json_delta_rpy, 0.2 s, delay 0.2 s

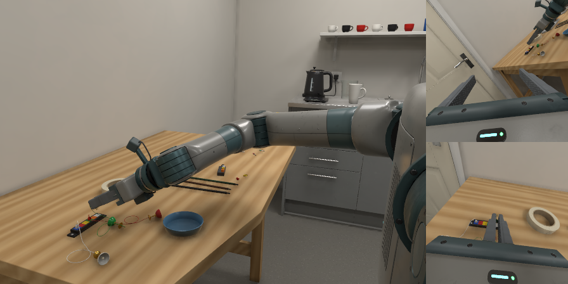R 763 -64 54, 87 8 -49, 10 -100 0, 7. L 565 345 116, 87 -48 -7, -46 -77 -43, 128. Camera 173 477 409, 43 -87 -25, -90 -44 1

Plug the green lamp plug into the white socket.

{"right": {"position": {"x": 0.6, "y": -0.8, "z": -1.1}, "grip": 0.04}}
